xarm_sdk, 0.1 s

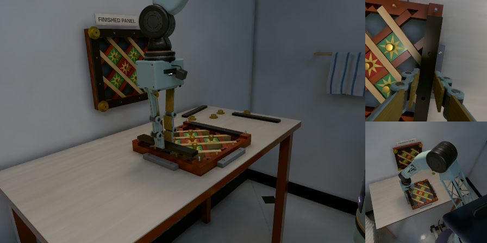R 637 354 77, 0 0 -100, 0 100 0, 29. Base. Camera 92 876 359, 64 -71 -29, -75 -66 -3
arm.set_servo_cartesian([636.8, 353.8, 76.6, 180.0, 0.0, 180.0])
arm.set_gripper_position(138)
base.move(0.0, 0.0, 0.0)

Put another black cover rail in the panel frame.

arm.set_servo_cartesian([636.8, 353.8, 67.6, 180.0, 0.0, 180.0])
arm.set_gripper_position(0)
base.move(-0.1, 0.0, 0.0)
